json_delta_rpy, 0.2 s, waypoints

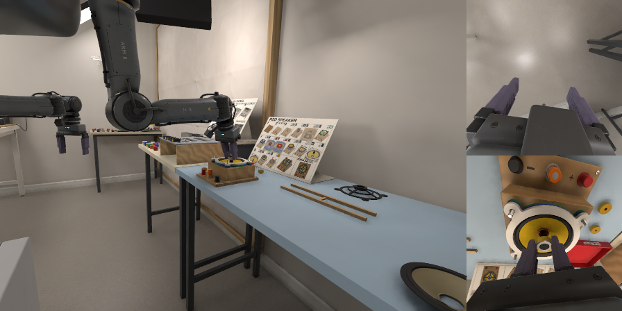R 364 -532 896, 28 -20 -94, 57 82 0, 29. L 428 180 873, 0 0 -100, 0 -100 0, 94. Camera -510 -545 1055, 98 0 -18, 1 -100 4

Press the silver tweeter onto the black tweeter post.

{"right": {"position": {"x": -0.1, "y": -0.8, "z": -2.2}, "rotation": {"roll": 0.0, "pitch": 0.0, "yaw": 8.5}, "grip": 0.00}, "left": {"position": {"x": 0.1, "y": -0.1, "z": 0.0}}}
